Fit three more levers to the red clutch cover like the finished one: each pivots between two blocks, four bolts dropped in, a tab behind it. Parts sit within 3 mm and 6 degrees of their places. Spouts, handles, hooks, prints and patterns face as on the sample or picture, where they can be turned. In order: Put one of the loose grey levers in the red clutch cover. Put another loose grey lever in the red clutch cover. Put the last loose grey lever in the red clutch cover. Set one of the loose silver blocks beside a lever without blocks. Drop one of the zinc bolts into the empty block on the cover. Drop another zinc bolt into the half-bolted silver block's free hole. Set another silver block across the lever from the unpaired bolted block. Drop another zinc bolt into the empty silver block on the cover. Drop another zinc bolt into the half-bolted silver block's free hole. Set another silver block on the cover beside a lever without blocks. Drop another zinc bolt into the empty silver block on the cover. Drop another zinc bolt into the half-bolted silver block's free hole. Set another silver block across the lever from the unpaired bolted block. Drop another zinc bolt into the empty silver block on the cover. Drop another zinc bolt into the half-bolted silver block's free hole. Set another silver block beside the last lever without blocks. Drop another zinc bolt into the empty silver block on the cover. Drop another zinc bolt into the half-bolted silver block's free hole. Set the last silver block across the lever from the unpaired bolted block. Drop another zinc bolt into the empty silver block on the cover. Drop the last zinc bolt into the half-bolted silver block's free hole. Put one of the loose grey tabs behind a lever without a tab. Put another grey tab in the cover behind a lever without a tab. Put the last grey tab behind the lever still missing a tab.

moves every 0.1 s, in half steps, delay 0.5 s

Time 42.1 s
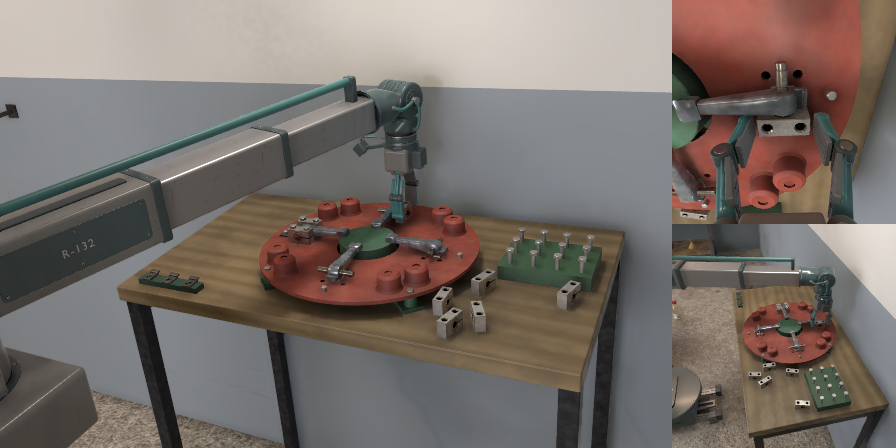C523 R523644596500600500545500589059e506588578

R603498368500462500500
R607500361500460500500
R608500359500458500500
R608500359500458500500
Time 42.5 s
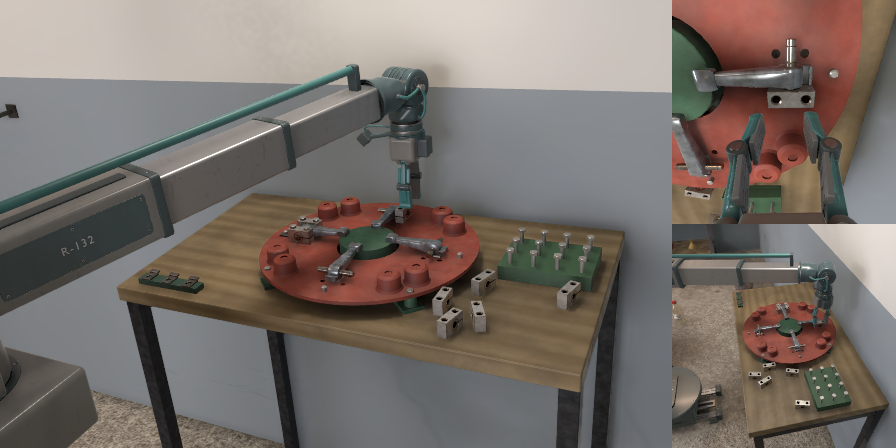C523 R527637590500600500541500591033e508582575

R607500361498460499500
R602502369498464499500
R589506383498468499500
R566516416500478500500
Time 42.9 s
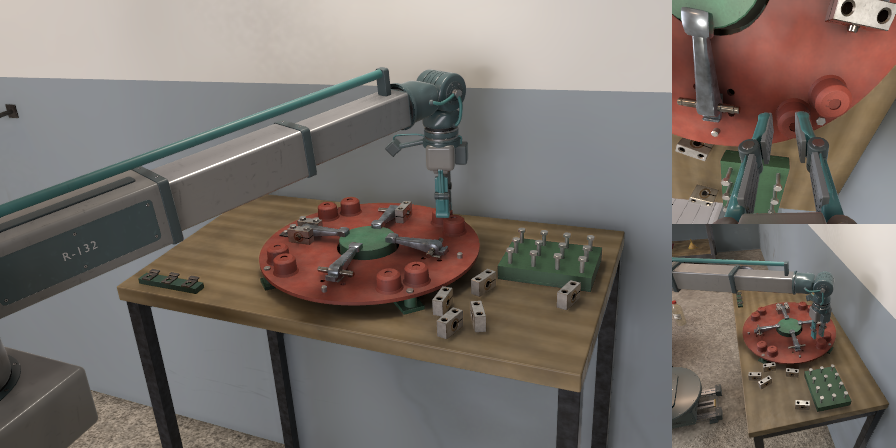C523 R542637571500600500522500597023e521581558

R539524449500486500500
R519522476
hold
hold
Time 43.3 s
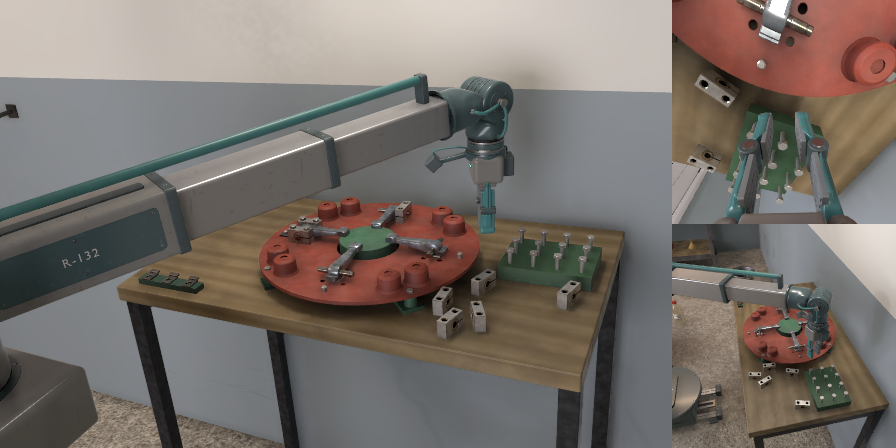C523 R558637550500600500502500600023e535581539

hold
hold
R500508500
R500514500
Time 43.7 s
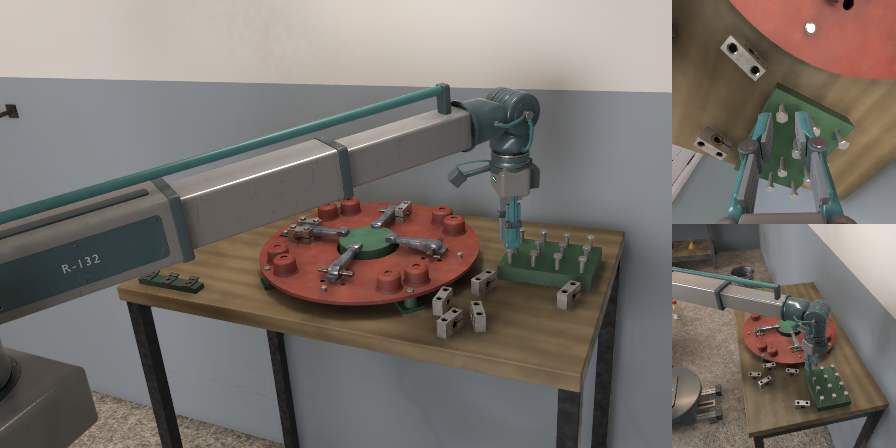C523 R565640541500600500494500600023e543584530

R502520501
R502522501
hold
R500510500
hold
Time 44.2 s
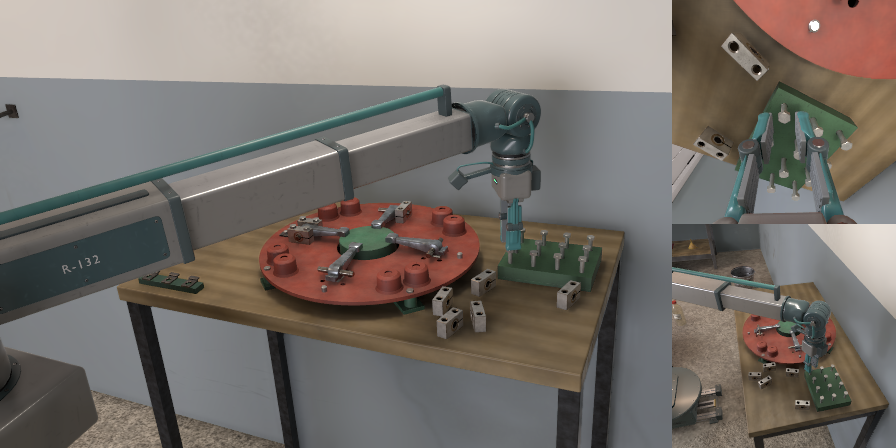C523 R565641541500600500494500600023e543585529

R500502500500500500477
hold
hold
hold
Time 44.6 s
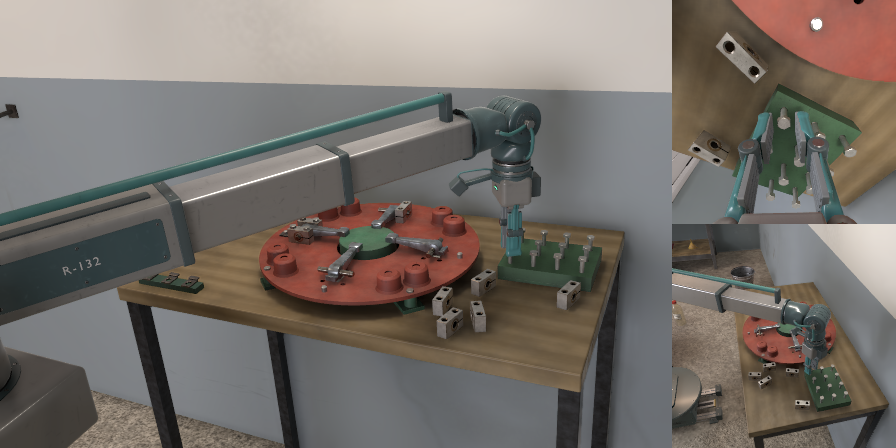C523 R565643541500600500494500600023e543587529

hold
hold
hold
hold
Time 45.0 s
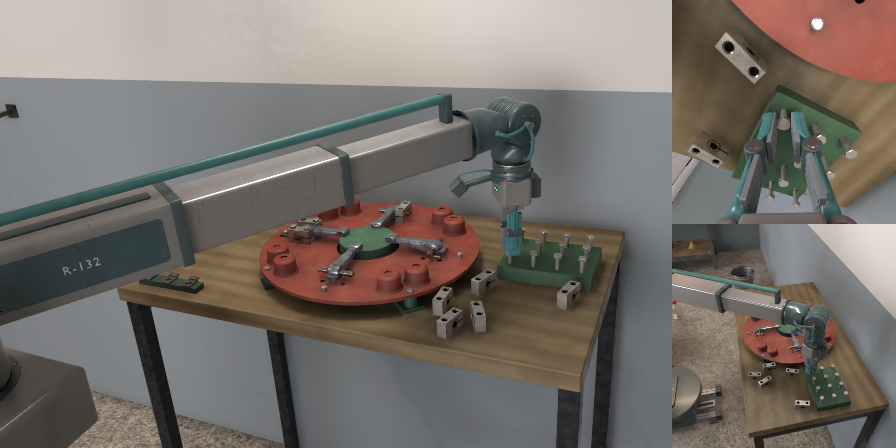C523 R565644541500600500494500600013e543588529

R500478500
R497454501
R493422508500496500500
R481404521500488500500
R454412552500472500500
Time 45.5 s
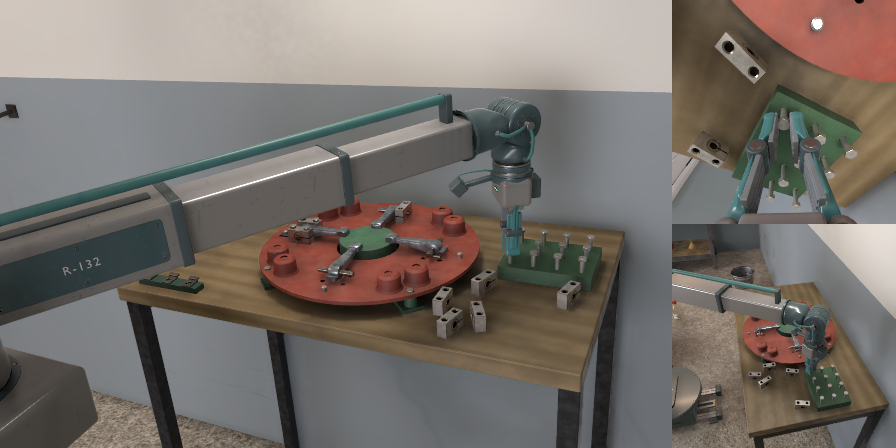C523 R565644541500600500494500600012e543588529

R428436583500454500500
R402464612500436500500
R388484629500424500500
R381494637500418500500
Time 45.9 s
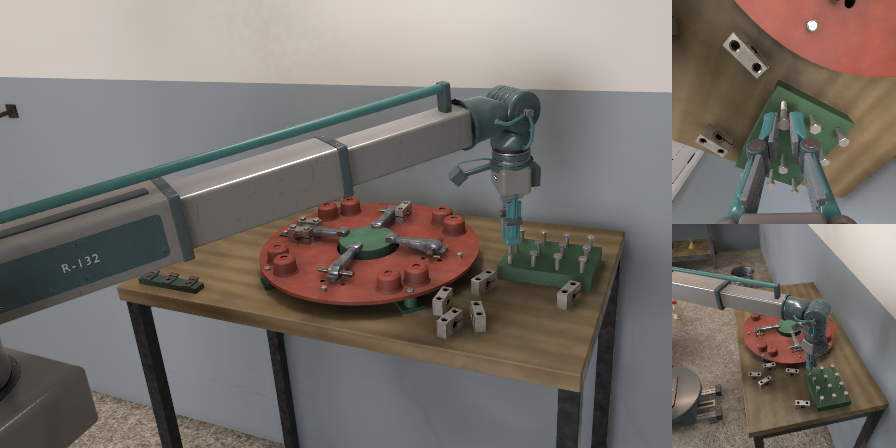C523 R565637541500600500493500600012e543583529

R379498640500416500500
R379498640500416500500
R380500638502416501500
R389500627502426501500
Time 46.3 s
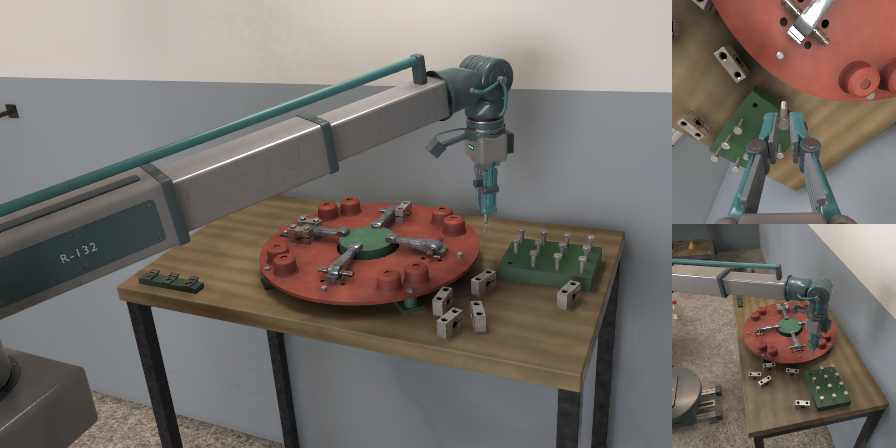C523 R554627554500600500469500595012e535573538

R403502610502438501500
R431508578500458500500
R459514546500476500500
R482514519500488500500
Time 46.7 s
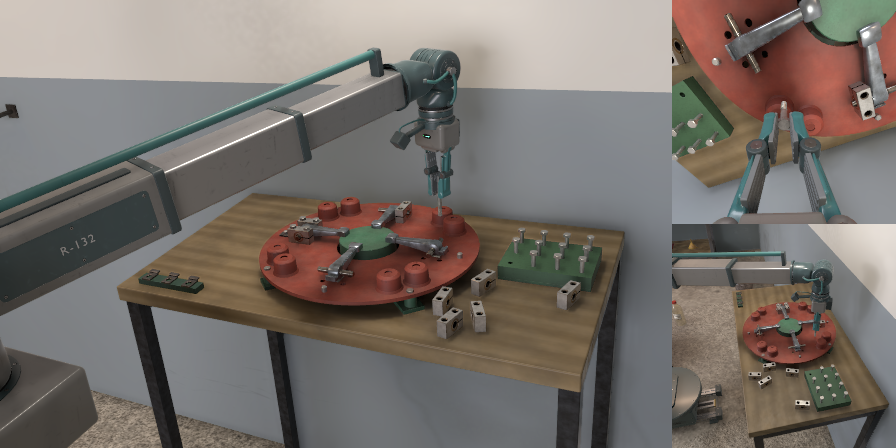C523 R536626575500600499431501573012e519572557

hold
hold
hold
hold
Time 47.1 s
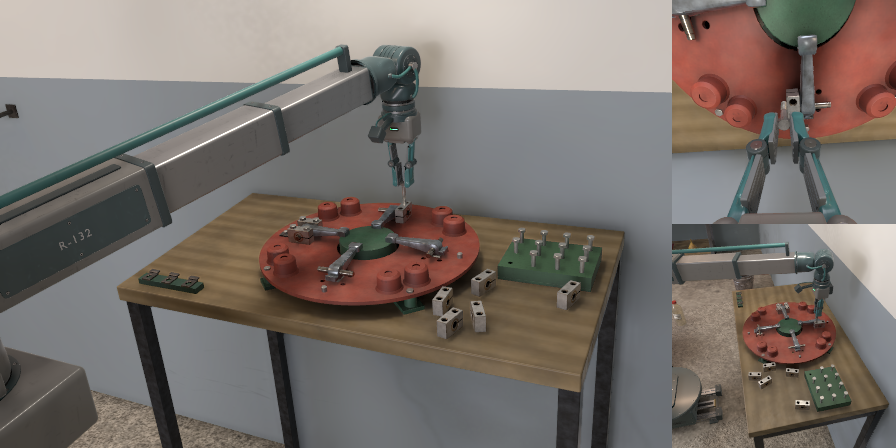C523 R522627591500600500412501547012e505572573

R500506500
R500510500
R500518500
R500524500
R500530500
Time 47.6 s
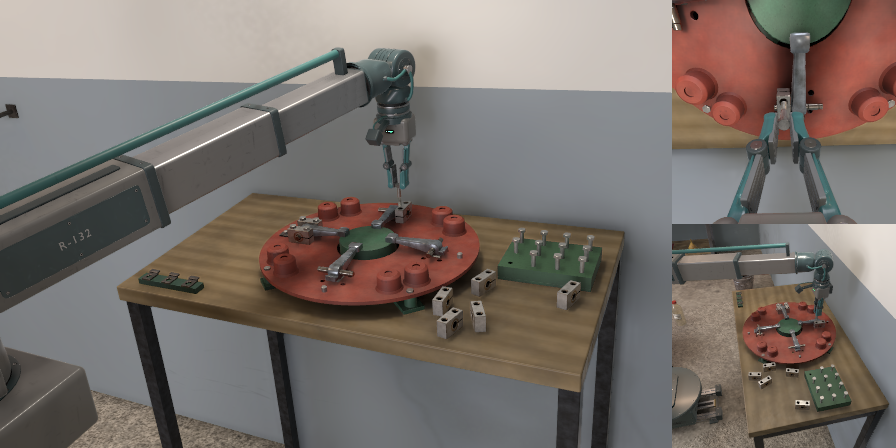C523 R520628593500600500410500544012e503574575

R500536500
R500540500
R500542500
R500536500
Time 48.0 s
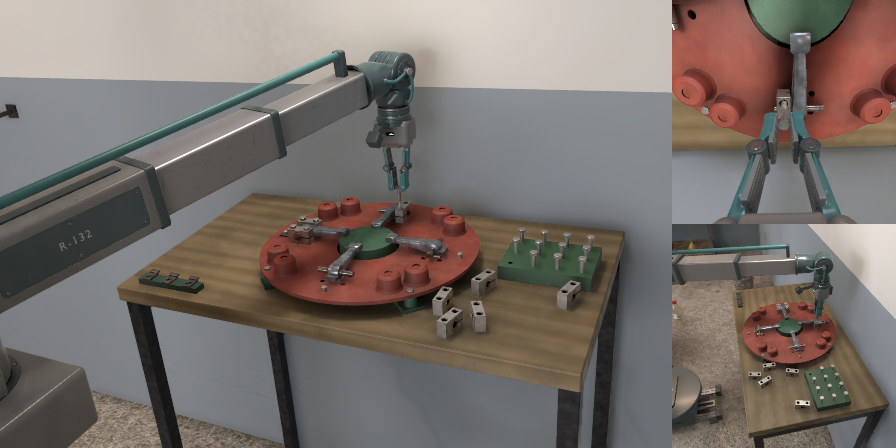C523 R520630593500600500410500544012e503575575

R500528500
R500516500
R500508500
hold
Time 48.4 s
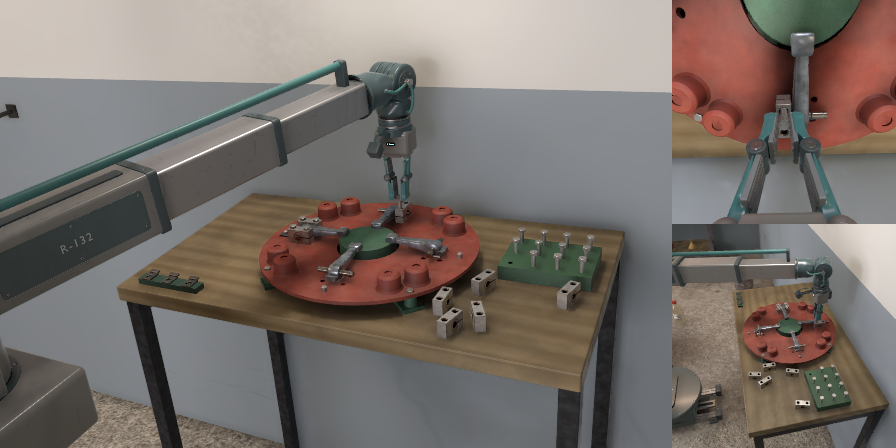C523 R520636593500600500410500544012e503580575

hold
hold
R500500500500500500510
hold
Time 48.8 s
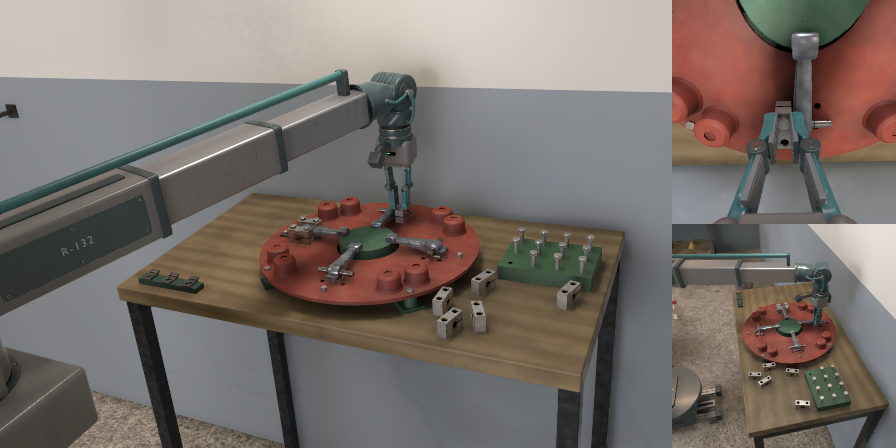C523 R520640593500600500410500544012e503584575

hold
hold
hold
hold
R501486498
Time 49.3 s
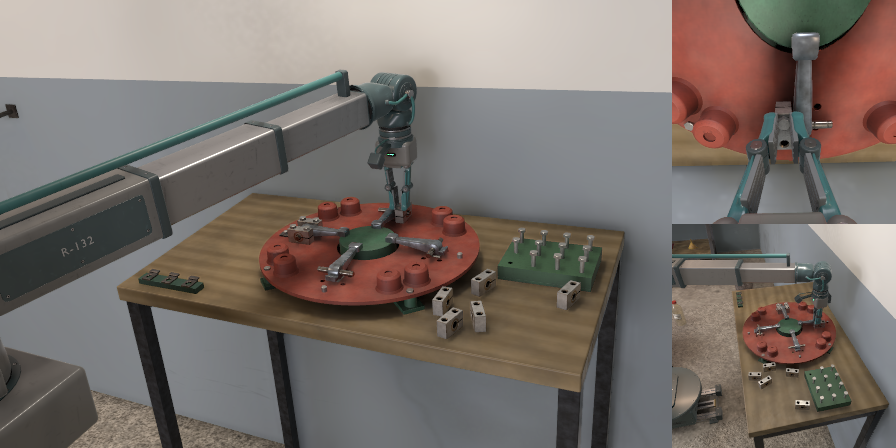C523 R520640593500600500410500544013e503584575

R508476493
R532474473
R561484447
R593494420
R619498400
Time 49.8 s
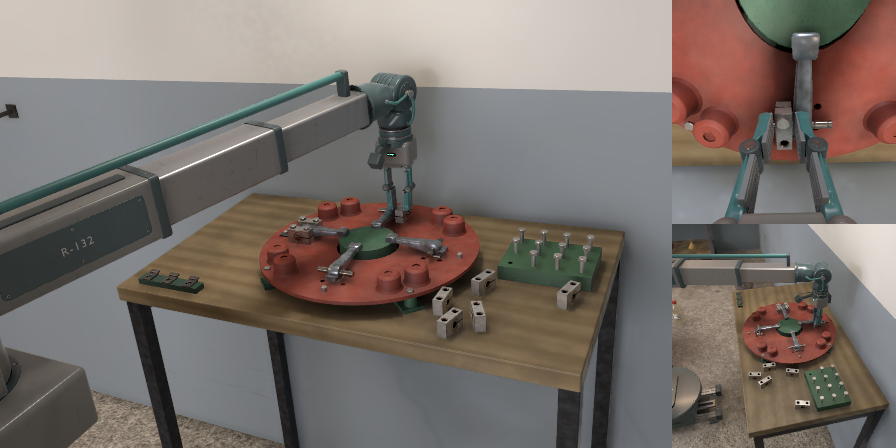C523 R520640593500600500410500544022e503584575

R633500388
R639500382
R640500380
R639500382
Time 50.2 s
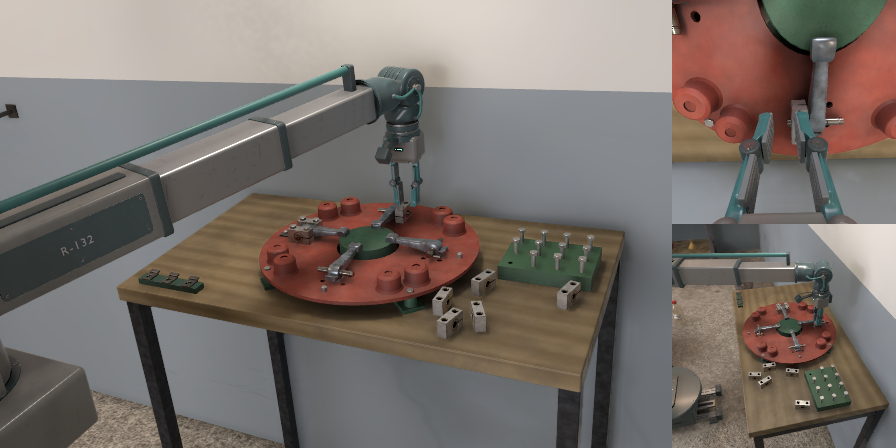C523 R525637588500600500410500544022e506581572

R631502387
R617506399
R587516426
R555524453
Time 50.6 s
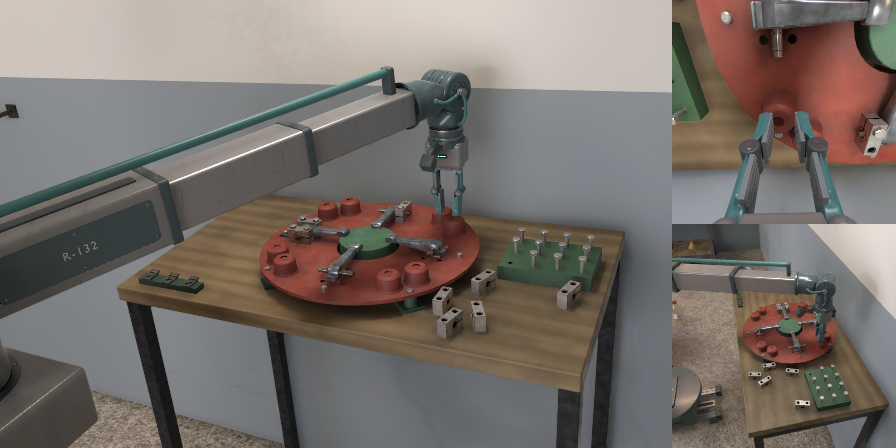C523 R545637572500600500410500544022e523581558

R526522478
hold
hold
hold
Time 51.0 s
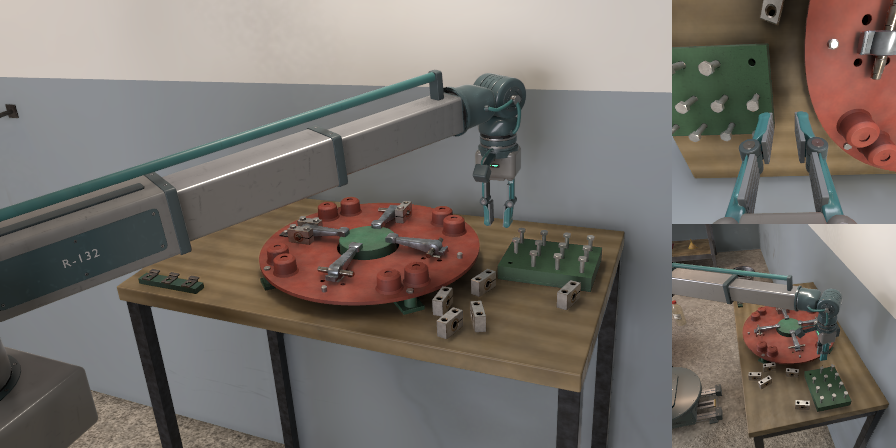C523 R565637555500600500410500544022e542581543

R500500500
hold
R500500500
R500506500
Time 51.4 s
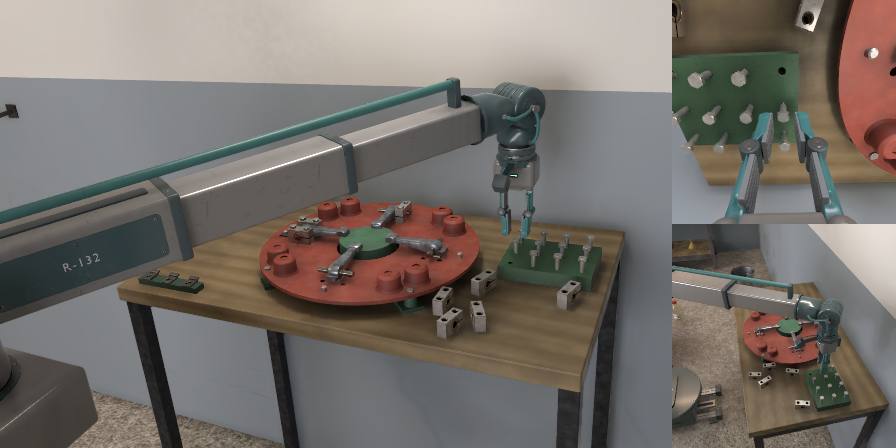C523 R570640551500600500410500544022e548584538

R500514500
R500522500
R500524500
hold
R500510500
hold
R500502500500498500478
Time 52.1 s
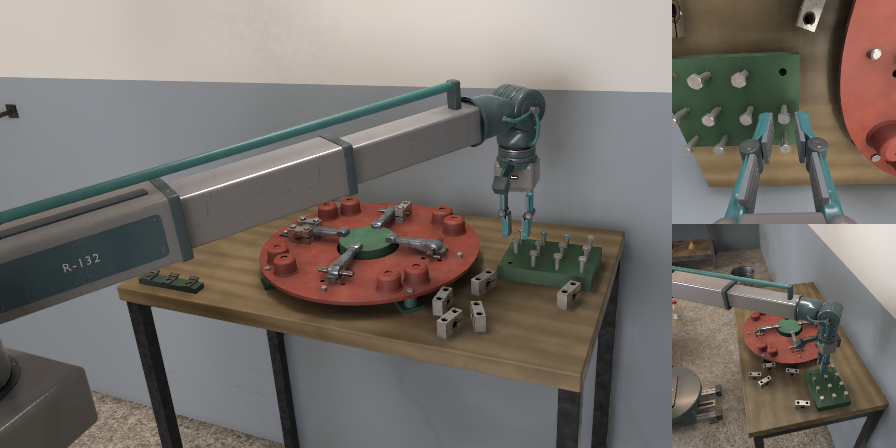C523 R570641550500600500410500544022e548585538

hold
hold
hold
hold
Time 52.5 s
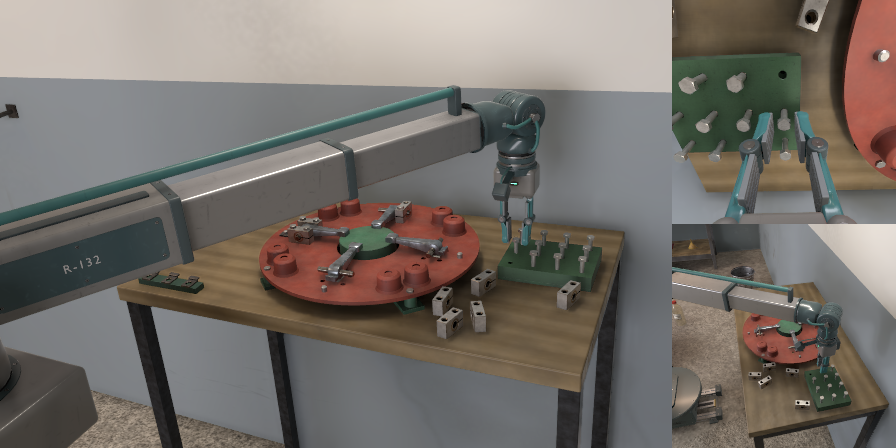C523 R570644551500600500410500544022e548587538

hold
hold
hold
R500478500
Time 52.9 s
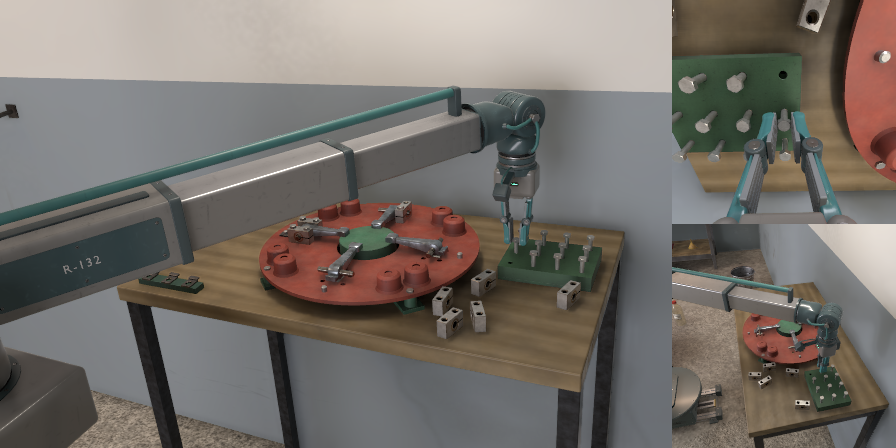C523 R570644551500600500410500543013e548588538

R499454502
R493422508
R482404519
R454412547
